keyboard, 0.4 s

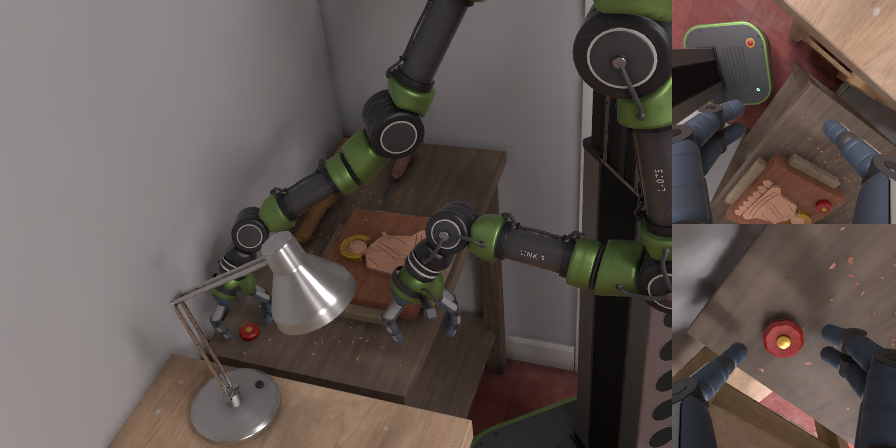R -387 1242 1241, 2 100 1, 88 -2 47, 70, tips 0 -44 146, 12 43 147, -12 42 146. L -20 1115 1048, 1 100 1, -99 1 -13, 75, tips 0 47 145, 12 -45 147, -12 -45 146. Base. Camera 1275, -10 63 77, 99 16 0

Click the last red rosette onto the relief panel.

R> d1 f7 x14 thumb 0 7 0 index 0 -6 0 middle 0 -6 0 L> x1
